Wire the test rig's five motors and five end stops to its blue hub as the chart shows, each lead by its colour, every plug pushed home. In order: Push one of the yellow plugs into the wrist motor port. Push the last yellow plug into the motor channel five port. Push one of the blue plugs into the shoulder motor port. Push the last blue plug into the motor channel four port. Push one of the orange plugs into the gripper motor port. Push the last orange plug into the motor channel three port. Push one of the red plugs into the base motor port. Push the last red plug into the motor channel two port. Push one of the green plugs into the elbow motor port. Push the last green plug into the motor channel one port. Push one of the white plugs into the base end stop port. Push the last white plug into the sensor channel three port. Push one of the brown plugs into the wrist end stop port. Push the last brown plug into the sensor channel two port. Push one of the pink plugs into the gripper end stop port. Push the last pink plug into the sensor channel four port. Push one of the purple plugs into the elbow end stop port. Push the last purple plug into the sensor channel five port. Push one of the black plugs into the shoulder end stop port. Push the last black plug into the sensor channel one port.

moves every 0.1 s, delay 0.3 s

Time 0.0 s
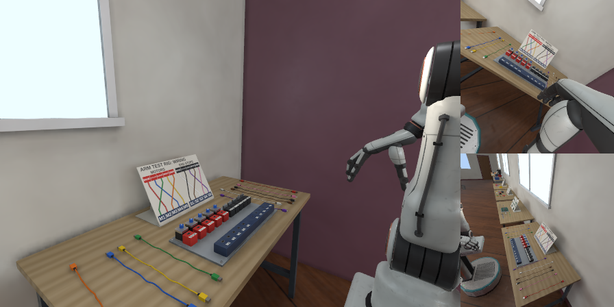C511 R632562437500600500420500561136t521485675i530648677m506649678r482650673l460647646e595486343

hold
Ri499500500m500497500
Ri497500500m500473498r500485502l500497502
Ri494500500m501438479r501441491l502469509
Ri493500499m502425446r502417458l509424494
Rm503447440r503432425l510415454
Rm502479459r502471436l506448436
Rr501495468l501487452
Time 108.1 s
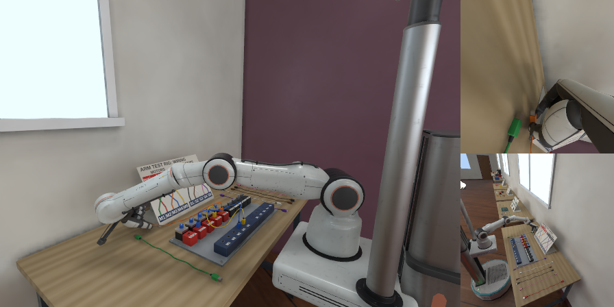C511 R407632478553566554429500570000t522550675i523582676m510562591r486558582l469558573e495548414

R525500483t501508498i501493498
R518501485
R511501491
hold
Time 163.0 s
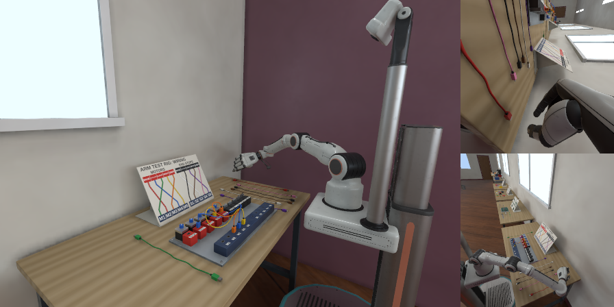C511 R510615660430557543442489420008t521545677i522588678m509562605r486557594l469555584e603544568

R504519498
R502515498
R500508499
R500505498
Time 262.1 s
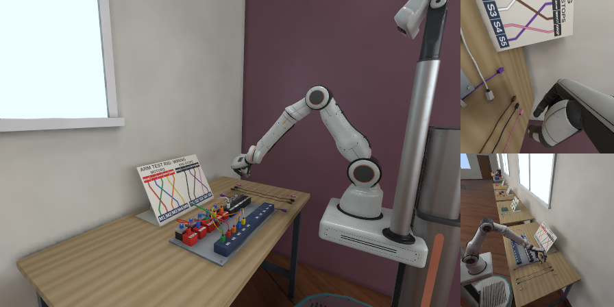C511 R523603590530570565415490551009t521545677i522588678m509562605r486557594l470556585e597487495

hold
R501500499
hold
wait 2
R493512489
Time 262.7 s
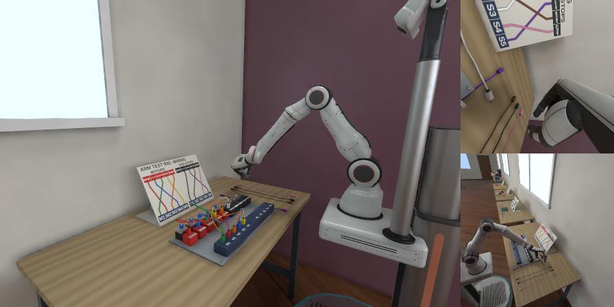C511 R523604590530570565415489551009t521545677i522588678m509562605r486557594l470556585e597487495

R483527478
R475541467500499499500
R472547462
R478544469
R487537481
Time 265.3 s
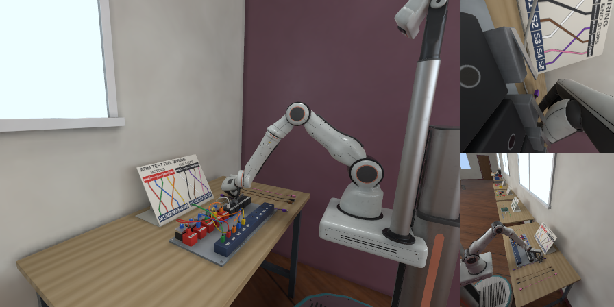C511 R508632573530570565414489550000t518553676i523581678m509562599r486557589l470556580e576504494

R504501500t505519494i504478492m500500496r500501496l500501497
R503491499t505522493i504476491m500500496r500501497l500501497
R502479499t505522492i504475490m500501497r500501497
R500467498t505523492m500501497r499502498l500501498
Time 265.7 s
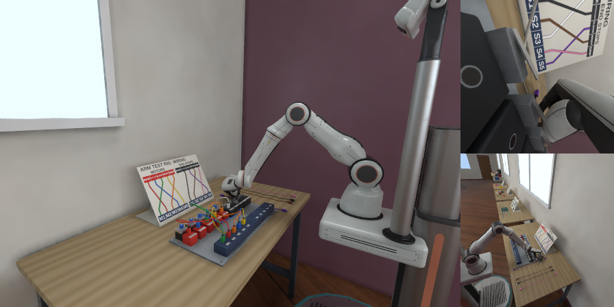C511 R508632573529570565414489550000t518553676i523581678m509562594r486558583l469558575e576504494

R500467498t506521493i504480492m500502498
R501479499t505518495i503483494r499502499
Rt505516495i503484494m500501499r500502499
R501499500t505518494i502482493
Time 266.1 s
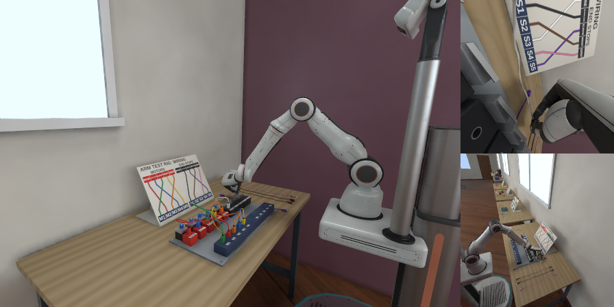C511 R508623572529570565414490550000t518553676i523578678m509563590r486559580l469559573e580499492

Rt504512497i501488496
Rt505511497
Rt504511497
hold
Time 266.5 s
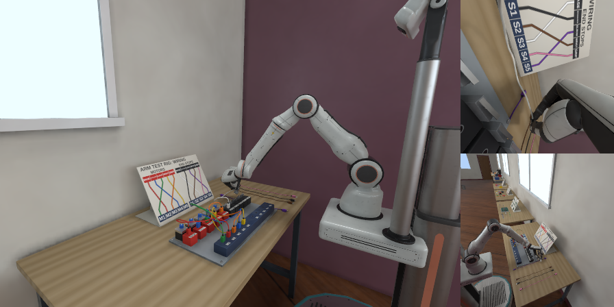C511 R508620572530570565414490550000t518554676i523579678m509564589r486561579l469559572e583496491

hold
R501485500500500501500
R503470498499502503500
R509463488496510512500t504513496i502487496
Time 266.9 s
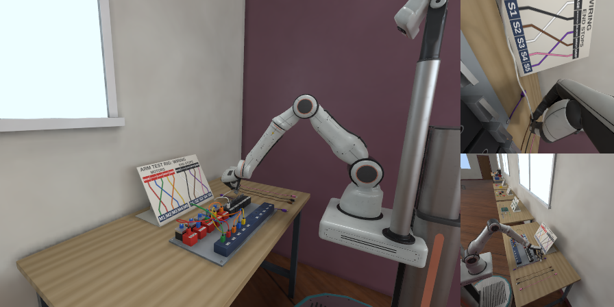C511 R508619572530570565414490550000t518553677i523579678m509564589r486561579l469559572e583496491

R516466477492518521500
R522470468490524529500t504516495i502484494
R526475464488528533500t504518494i503482493
R528480461488530534500t505521493i504480492
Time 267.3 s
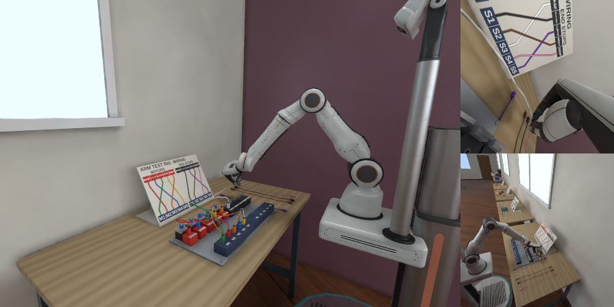C511 R510608568526576559421481559000t518553677i523579679m510564589r486561579l469559572e589490488

R529484459489530533500t505523492i504478491
R530489457489530533500t506525491i504476490
R532492454489530533500
R532495452490530532500t506525491
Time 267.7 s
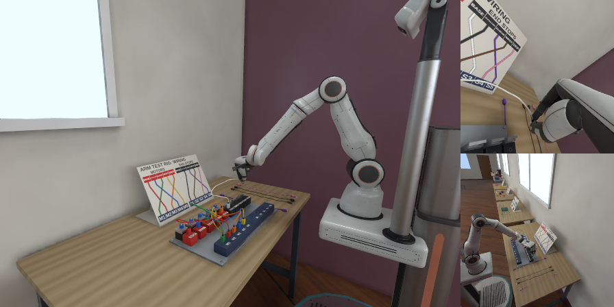C511 R519598551502591541467462587000t518553677i524578678m509564589r486561579l469559572e603480479

R531498452491529530500
R530503452493526528500
R530507453494524525500
R527516456495522523500
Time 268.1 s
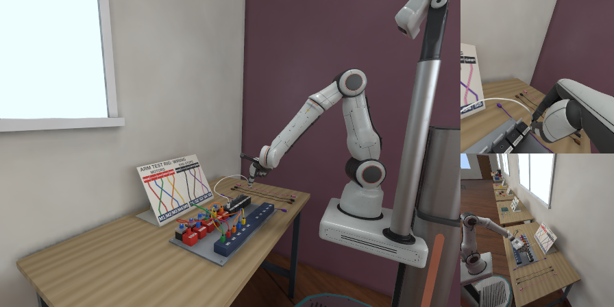C511 R530595529469588536526472592000t518553676i523577678m510564589r486561579l469559572e615474470

R522530463497518518500
R515540474498512512500
R508539488498506505500
R503530497
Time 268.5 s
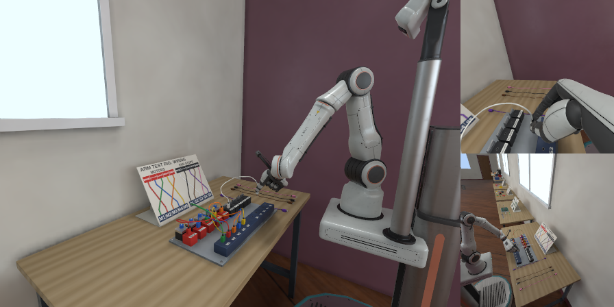C511 R540598510451574546563494578000t518554676i523577678m510564589r486561579l469559572e617474464

R501514501
R502503501
R502500500t506523492i504478491
R501500500t505516495i503485494
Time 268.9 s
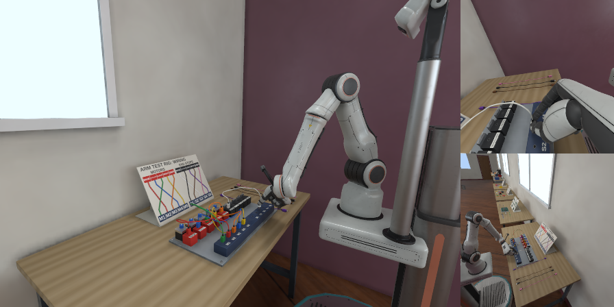C511 R542612505449570550569499572000t518554676i523577678m510564589r486561579l469559572e602480458

Rt505512497i502489497
hold
R500499501499500499500i501488496
R499498502497500495500t504508498i501492497m500499501r500500501l501500501
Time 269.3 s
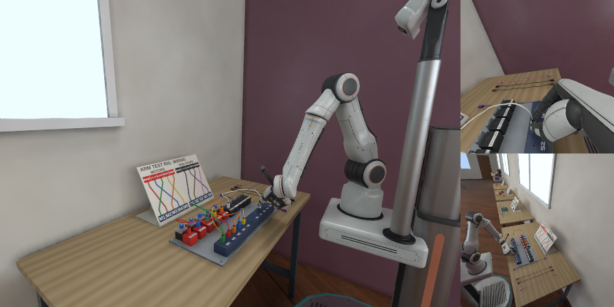C511 R542613505449571549569500572000t518553676i523578678m510564589r486561579l469559572e601480458

R497497503495500491500m500499504r500499503l501499503
R497497504494500489500m500499505r500498504l501498504
R498499504494500491500t503510497i501491497
R499501503497500495500t503511497i501490497l501500501
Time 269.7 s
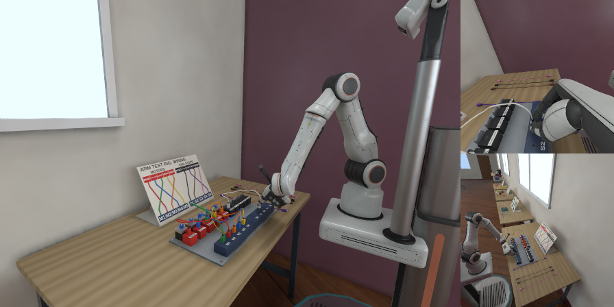C511 R542612505453575547569498572000t519553677i523578679m510564590r486561580l469559573e602480459

R500502501t503512497i501489497m500500499r500501499l500501499
R501502500t504513496i502487496m500500498r500501498l500501498
R501502500t504512497i502488496m500501497r499501497l500501498
R501503501t503509498i501491497m500500499r499500499l501500500
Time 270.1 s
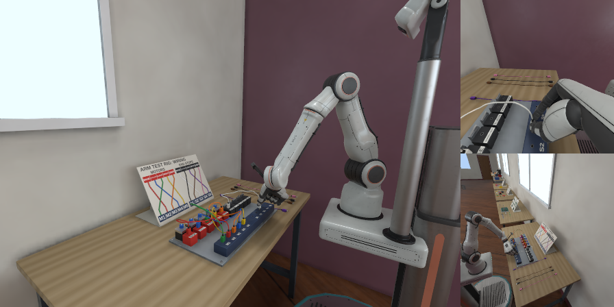C511 R541613506461583541569496573000t519553677i523579679m510563594r486559584l469558576e604479462

Rm500499502r500499501l501499501
R501502500r500499503l501499502
R501502500m499499503r500499503l501499503
Rm499500503r500499503
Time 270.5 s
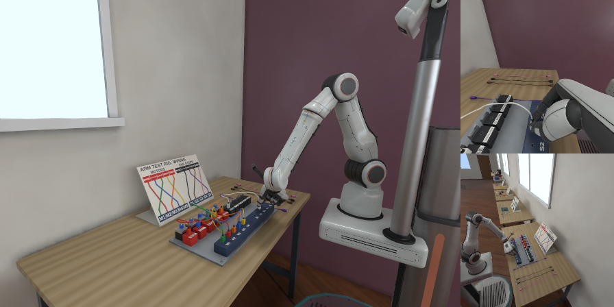C511 R541614506461582541569496573000t519553677i523579679m510563592r485560581l469559574e602479461

Rm500500503l501499502
Rm500500503r500500502l501500502
Rr500500502
R502502500m500500502l500500502
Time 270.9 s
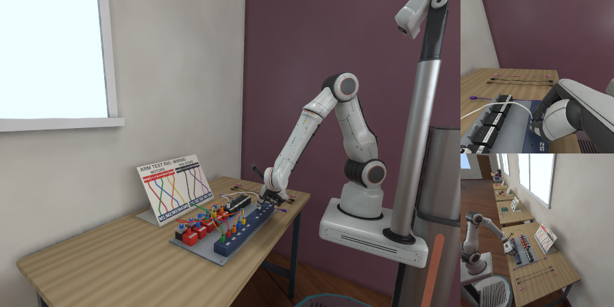C511 R541614506461582541569496573000t519554677i523579679m509562595r486559585l470557577e602479461

R503503499r500499501
R502504499m500500502r500499501
R501505500
R501507500
R501508500
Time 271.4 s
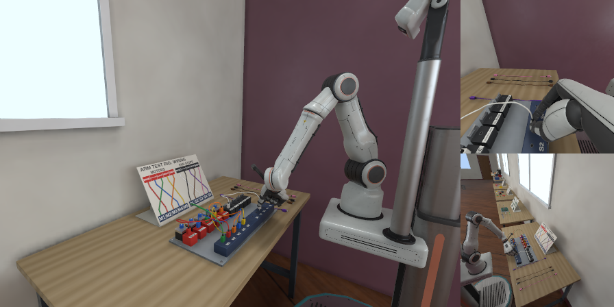C511 R542614506461582541569496573000t519554677i523579679m509562599r486558588l469557580e602479461

R500508500
R500506500
R501504500
R501504500m500500499
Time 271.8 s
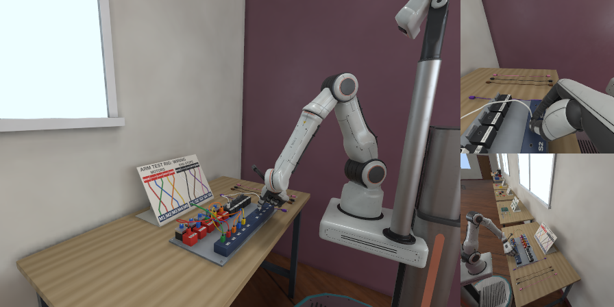C511 R542616506461582541569496573000t522557676i523577678m509562600r486558588l469557580e601480461

hold
hold
R500500501t500501499i500498499
R500497501t500501500i500499500
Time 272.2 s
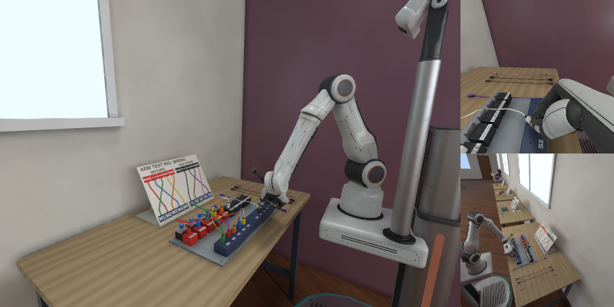C511 R542617505461582542569496573000t522560675i524572677m509562600r486558588l469557580e599481461

R500494501t500499500i500501500
R501489501t500496500i499505500m500500502r500500502l500500502
R502484500t500489500i498512500m500500503r500500503
R504479499t500483501i498517501m500500503r500500503l500500502
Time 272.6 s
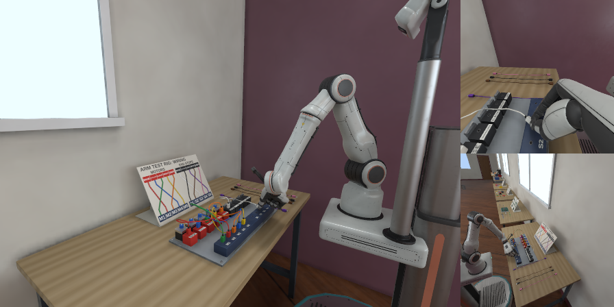C511 R542617505461582541569496573000t521559676i524573677m509562599r486558588l469557580e600481461

R505472499t500484501i498516501m500500503r500500503l501500502
R505467499m500500503
R504471498l501499501
R503480499l500499501
